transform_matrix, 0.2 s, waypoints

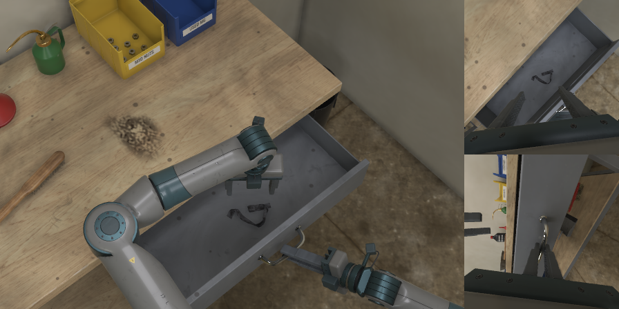R 550 159 796, 41 85 -33, -17 -28 -94, 13. L 634 265 961, 15 1 -99, 12 -99 1, 90. Camera -160 271 2427, 52 3 -86, 8 -100 2
right matrix: 0.895 -0.168 0.413 0.550 -0.445 -0.284 0.850 0.159 -0.026 -0.944 -0.328 0.796; gripper: 0.013
left matrix: 0.982 0.117 0.146 0.634 0.116 -0.993 0.012 0.265 0.146 0.005 -0.989 0.961; gripper: 0.090

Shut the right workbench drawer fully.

right matrix: 0.903 -0.146 0.403 0.546 -0.429 -0.307 0.850 0.160 -0.001 -0.941 -0.339 0.795; gripper: 0.000
left matrix: 0.983 0.117 0.143 0.608 0.116 -0.993 0.009 0.287 0.144 0.008 -0.990 1.004; gripper: 0.100
